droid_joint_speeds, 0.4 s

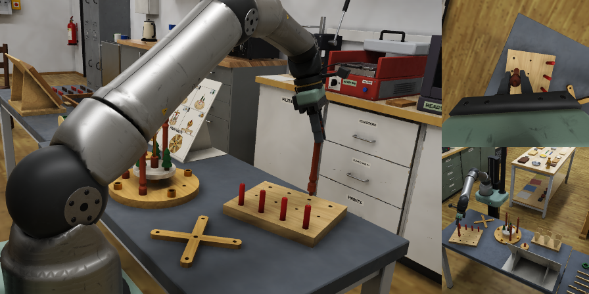R joints -13 50 11 57 -28 72 89, 713 148 211, 16 -27 -95, -87 -49 -1, 19. Torso joints 502. Base. Camera -90 -484 494, 58 75 -31, 80 -60 5

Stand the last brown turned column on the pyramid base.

[-0.32, -0.23, -0.01, 0.38, 0.02, -0.02, 0.39, 1.00, 0.000, 0.000, 0.000, 0.000]
